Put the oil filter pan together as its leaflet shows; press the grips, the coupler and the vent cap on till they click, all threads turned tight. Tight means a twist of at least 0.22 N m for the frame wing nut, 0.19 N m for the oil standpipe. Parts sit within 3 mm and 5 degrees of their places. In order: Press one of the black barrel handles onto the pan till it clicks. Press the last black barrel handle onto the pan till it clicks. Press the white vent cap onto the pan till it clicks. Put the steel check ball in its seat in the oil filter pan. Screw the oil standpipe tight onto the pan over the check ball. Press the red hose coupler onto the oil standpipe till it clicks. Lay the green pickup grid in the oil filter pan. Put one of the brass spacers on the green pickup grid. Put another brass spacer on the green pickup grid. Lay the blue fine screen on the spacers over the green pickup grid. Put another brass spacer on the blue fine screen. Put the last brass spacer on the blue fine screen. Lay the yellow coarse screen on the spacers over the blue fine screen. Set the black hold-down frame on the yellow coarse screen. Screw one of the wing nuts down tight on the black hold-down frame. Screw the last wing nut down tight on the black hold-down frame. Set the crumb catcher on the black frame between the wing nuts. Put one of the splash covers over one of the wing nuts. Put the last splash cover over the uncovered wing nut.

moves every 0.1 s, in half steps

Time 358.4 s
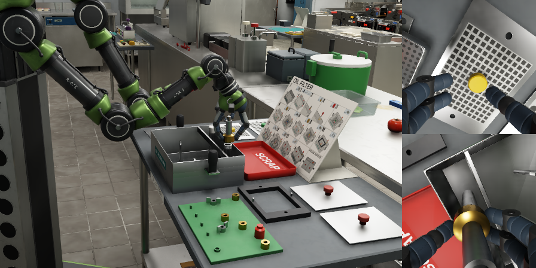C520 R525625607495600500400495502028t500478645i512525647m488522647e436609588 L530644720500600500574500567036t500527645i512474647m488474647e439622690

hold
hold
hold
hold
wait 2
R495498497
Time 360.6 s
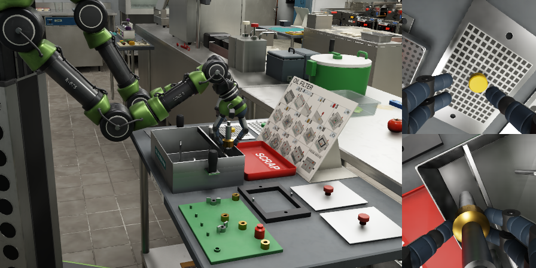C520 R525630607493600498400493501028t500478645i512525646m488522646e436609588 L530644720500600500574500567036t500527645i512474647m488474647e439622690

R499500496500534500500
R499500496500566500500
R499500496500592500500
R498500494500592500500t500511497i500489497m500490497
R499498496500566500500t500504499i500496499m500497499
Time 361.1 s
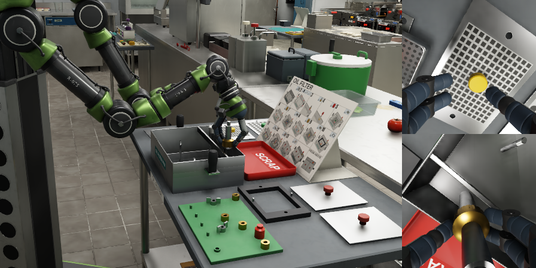C520 R525630607493600502413493550029t500477645i512525646m488522646e437607591 L530644720500600500574500567036t500527645i512474647m488474647e439622690

Rt500499500i500501500m500501500
R498498499t500498500i500502500m500502500
Rt500497500i500503500m500503500
Rt500496500i500504500m500504500
R494498500498500499500t500493500i500506500m500506500
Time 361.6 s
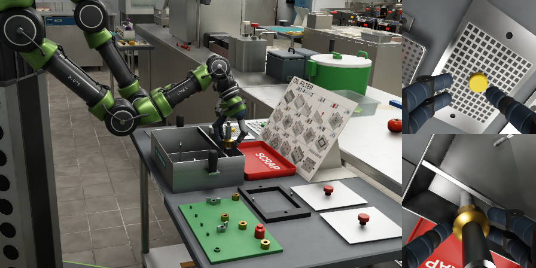C520 R525630607493600503418493557038t500473645i512529647m488526647e438606591 L530644720500600500574500567036t500527645i512474647m488474647e439622690

R481496507496500493500i500502500m500505500
R466496513495500487500
R458498505495500487500
R456498491m500501500
R453498485
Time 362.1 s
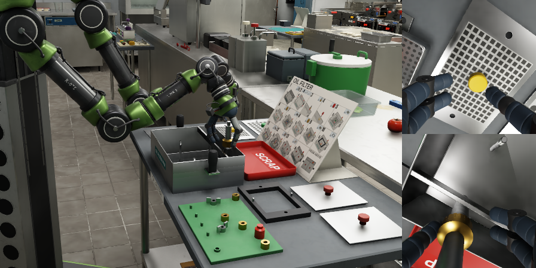C520 R520629607500600499418501557053t500460646i512531647m488531647e432611592 L530644720500600500574500567036t500527645i512474647m488474647e439622690

R455498485t500510499
R485498473t500511499
R521498453t500512499
R552498437t500508499
R560500439t500499500
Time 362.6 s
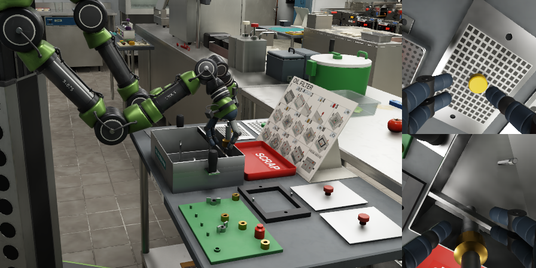C520 R521629599500600499418500557041t500472645i512531647m488531647e431613588 L530644721500600500574500567036t500527645i512474647m488474647e439622690

R541500475
R517500516t500496500
R510496547t500498500
R522498560m500495499
R536498559m500491499
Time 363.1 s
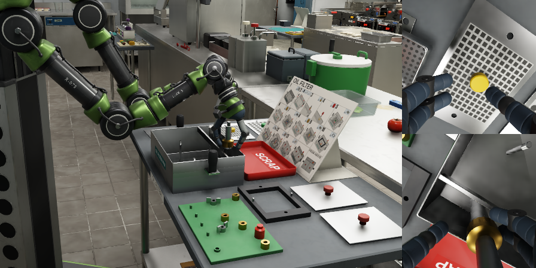C520 R526630603499600499417500556049t500468645i512531647m488539647e436609590 L529644720500600500574500567036t500527645i512474647m488474647e439622690

R541498553m500488498
R547496539m500489498
R546498525i500490499m500496500
R510496524i500489499m500502501
R465496532i500488498
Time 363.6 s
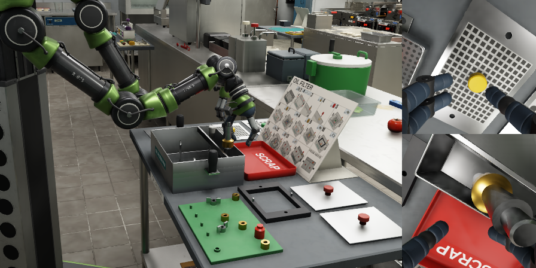C520 R534630611499600499418500557045t500468645i512532647m488529646e442601594 L530644720500600500574500567036t500527645i512474647m488474647e439622690

R425498538i500492498
R415498532i500499500
R440498509i500503501m500501500
R474500480
R494500460
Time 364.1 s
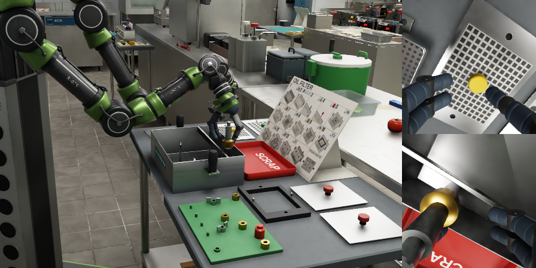C520 R522629615501600500417501556046t500467645i512530647m488531647e434609596 L530644721500600500574500567036t500527645i512474647m488474647e439622690

R491500449
R474500449i500501500
R458500457t500505500
R450500476t500508500
R455500485t500511499
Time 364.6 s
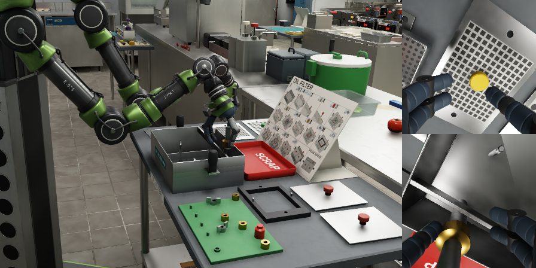C520 R517629606501600499418501557051t500462646i512531647m488531647e430613591 L530644719500600500574500567036t500527645i512474647m488474647e439622690

R487500474t500511499
R523502455t500510499
R554500438
R560500439t500498500
R541498475t500496500
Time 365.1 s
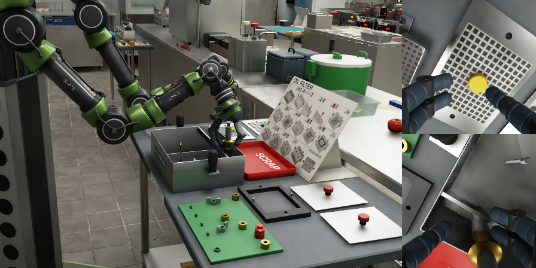C520 R523630598500600499418500557041t500472645i512531647m488531647e433611587 L530644720500600500574500567036t500527645i512474647m488474647e439622690

R515498517
R510496547t500498500
R524498560m500495499
R536498559m500492499
R541498553m500488498
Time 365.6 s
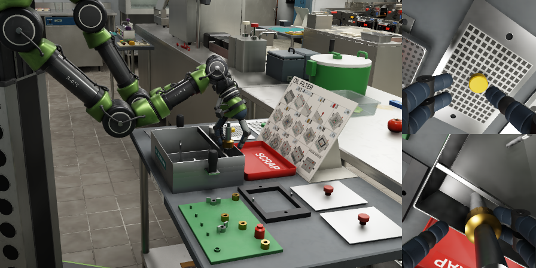C520 R528630606499600499417500556050t500468645i512538647m488535647e437607591 L530644720500600500574500567036t500527645i512474647m488474647e439622690

R547496539m500488498
R546496525i500490499m500496500
R510496524i500489499m500502501
R465496532i500488498
R425498538i500491498
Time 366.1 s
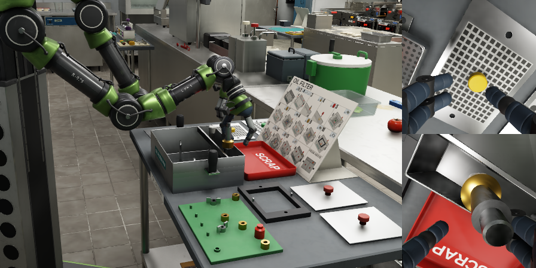C520 R531630613500600499418500557043t500468645i512529646m488530647e441603595 L530644720500600500574500567036t500527645i512474647m488474647e439622690

R415498532i500499500
R442500509i500503501m500501500
R474500480i500504501
R494500460
R492500453
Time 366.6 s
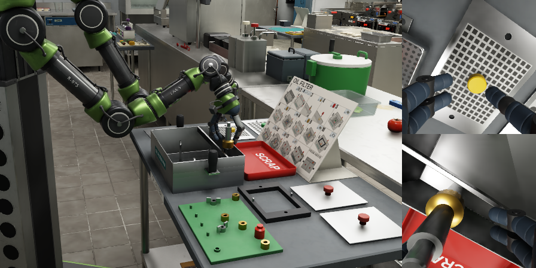C520 R523630613501600500417501556048t500465646i512530647m488531647e434609595 L530644721500600500574500567036t500527645i512474647m488474647e439622690

R485500458
Rt500505500
R487500491t500507500
Rt500509499
Rt500511499
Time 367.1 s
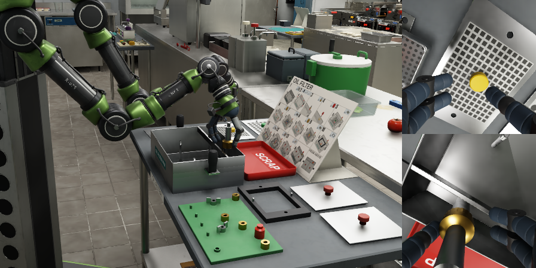C520 R522630608501600499418501557052t500461646i512530647m488531647e433610592 L530644720500600500574500567036t500527645i512474647m488474647e439622690

R494500502t500512498
R483500492t500513498
R469500485t500514498
R455500485t500515498
R453500487
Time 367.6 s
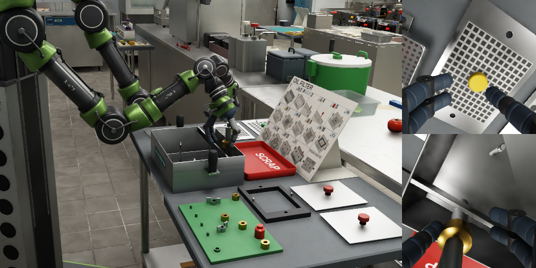C520 R519630606500600499418501557051t500463646i512530647m488531647e430613591 L530644720500600500574500567036t500527645i512474647m488474647e439622690

R481500476t500516497
R520500458t500514497
R555500440t500507498
R563500440t500495501
R541500475t500490502
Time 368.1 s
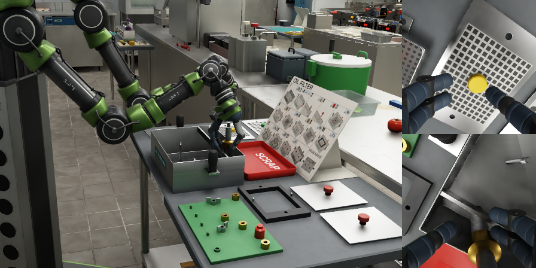C520 R523630598500600499418500557036t500478643i512530647m488531647e433611588 L530644721500600500574500567036t500527645i512474647m488474647e439622690

R516498514
R512496545t500494501
R523496558m500494499
R537498561m500490499
R541498555m500487498
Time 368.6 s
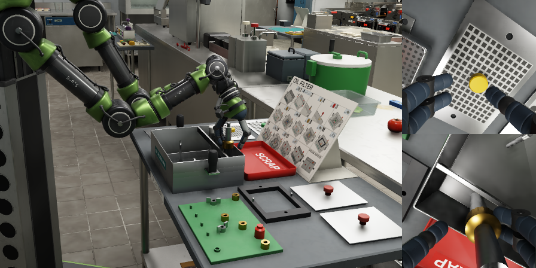C520 R528630606499600499417500556051t500468645i512538647m488535647e437607591 L530644720500600500574500567036t500527645i512474647m488474647e439622690

R548498541m500487498
R546498525i500490499m500496499
R510496524i500488499m500502501
R462496530i500488498m500504501
R425498538i500493499
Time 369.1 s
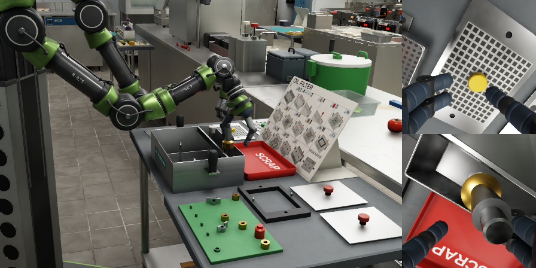C520 R531630613500600499418500557044t500468645i512528646m488530647e441603595 L530644720500600500574500567036t500527645i512474647m488474647e439622690

R415498532i500501500
R442498509
R474500480i500504501
R494500460
R489500451t500501500
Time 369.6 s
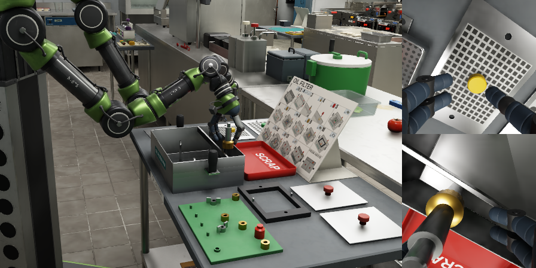C520 R523630613501600500417501556048t500465646i512531647m488531647e434609595 L530644721500600500574500567036t500527645i512474647m488474647e439622690

R474500449
R460500457
R450500474t500509499
R453500485t500511499
R485500475t500512499
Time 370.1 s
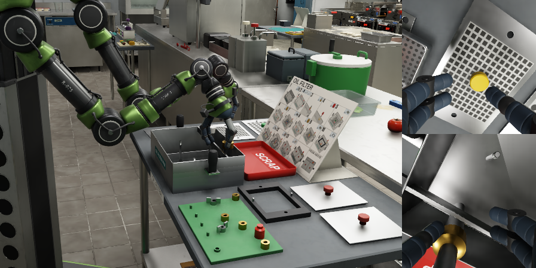C520 R516630605501600499418501557050t500463646i512531647m488531647e429614591 L530644720500600500574500567036t500527645i512474647m488474647e439622690

R523500455t500510499
R556500438t500506499
R562500438t500498500
R541500475t500496500
R515498517t500495501
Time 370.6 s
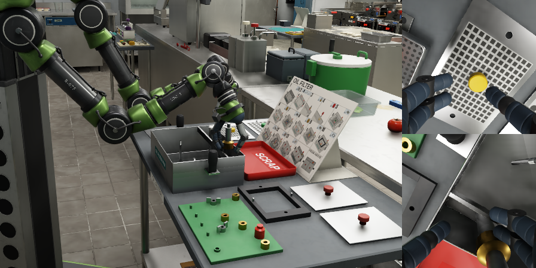C520 R525631596499600499418500557046t500470645i512531647m488535647e434611587 L530644720500600500574500567036t500527645i512474647m488474647e439622690

R510496547
R524498560m500494499
R537498561m500491499
R541498553m500488499
R547498539m500488498
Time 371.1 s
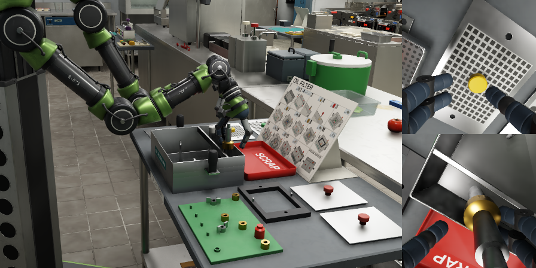C520 R530631608499600499418500557050t500468646i512539648m488530647e438606592 L530644721500600500574500567036t500527645i512474647m488474647e439622690

R546498525i500490499m500497500
R510498524i500488498m500502500
R465496532i500488498
R425498538
R415498532i500501500
